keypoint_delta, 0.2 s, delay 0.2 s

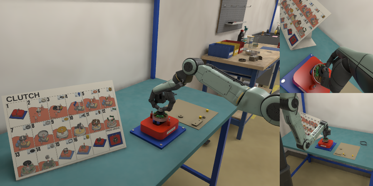R 111 467 898, 0 100 -1, -82 0 57, 5, tips 22 37 128, 25 71 131, 8 52 78, -13 50 70. Base. Camera 587, 1 39 92, 100 -3 0

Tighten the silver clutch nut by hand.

R501500497489500499512500506t501509497i501489494m500501498r499502497 B500500500
